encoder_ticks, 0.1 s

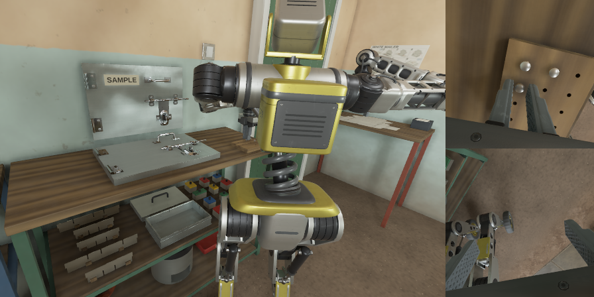R joints 120 89 -96 126 -75 109 -140, 292 -362 255, 0 0 -100, 0 -100 0, 110. L joints 69 5 -73 57 65 -91 -3, 535 27 42, 0 0 -100, -78 -63 0, 18. Torso joints 382. Base. Camera -603 198 415, 93 -4 -36, -2 -100 6
3411,3065,957,3487,1195,3286,450,110,2838,2110,1215,2699,2788,1018,2017,18,382,0,0,2048

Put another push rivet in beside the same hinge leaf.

3411,3065,957,3487,1195,3286,450,110,2838,2110,1215,2699,2788,1018,2017,0,382,0,0,2048
